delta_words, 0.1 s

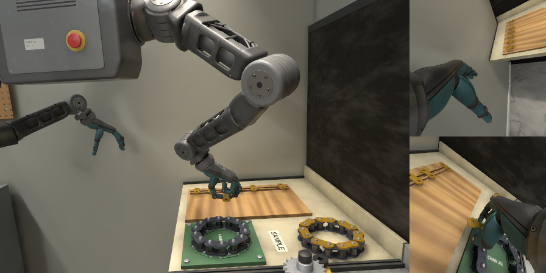R 51 375 863, 1 100 2, 100 -1 0, 8, tips 17 31 106, 18 64 108, 6 45 62, -10 42 56. L -410 247 1131, 1 100 -1, -80 0 -61, 96, tips 15 12 123, 21 -106 124, 4 -106 125, -13 -107 122. Base. Camera 456, -1 18 98, 100 5 0

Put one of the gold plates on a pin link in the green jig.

R left 37 down 1 near 48 tipaway 0 close 8t500508496i501492497m500499500r500500500 L right 0t500500500i500500500m500500500r500500500 B500500500
